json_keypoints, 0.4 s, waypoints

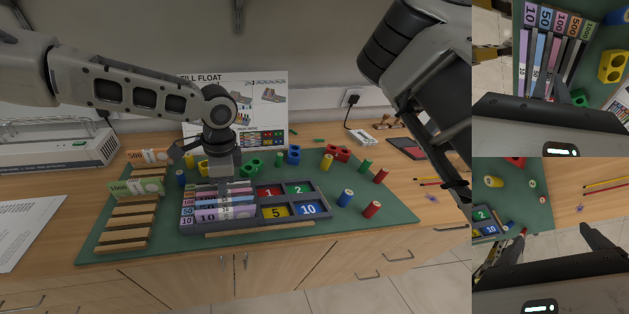R 381 -527 221, 0 0 -100, 0 -100 0, 110. L 401 -14 105, 0 0 -100, 100 -1 0, 16. Base. Camera 124 -11 435, 76 -10 -65, -13 -99 0
{"right": {"points": [381.0, -527.3, 341.3, 381.0, -462.3, 221.3, 381.0, -592.3, 221.3]}, "left": {"points": [400.9, -14.5, 225.4, 418.9, -14.5, 105.4, 382.8, -14.0, 105.5]}, "base": [0.0, 0.0, 0.000]}

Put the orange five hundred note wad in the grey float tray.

{"right": {"points": [381.0, -527.1, 341.4, 381.0, -462.1, 221.4, 381.0, -592.1, 221.4]}, "left": {"points": [449.1, 40.3, 248.3, 469.2, 40.3, 128.3, 428.8, 40.7, 128.4]}, "base": [-0.1, 0.0, 0.000]}
